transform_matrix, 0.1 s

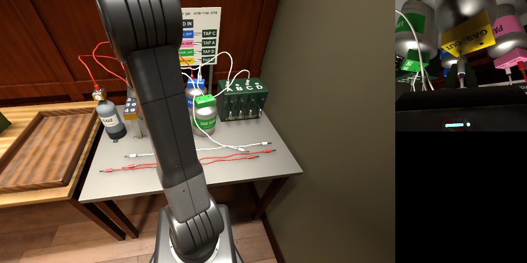R 614 99 261, 61 -28 -74, 42 91 0, 14. Base. Head -2 45. Camera -88 -3 697, 71 -3 -71, -4 -100 0
matrix: -0.675 0.415 0.610 0.614 0.308 0.910 -0.278 0.099 -0.671 0.001 -0.742 0.261; gripper: 0.014
base: 0.000 0.000 0.000
head: -0.043 0.786

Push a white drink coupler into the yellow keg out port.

matrix: -0.669 0.415 0.616 0.613 0.308 0.910 -0.278 0.099 -0.676 0.003 -0.737 0.259; gripper: 0.000
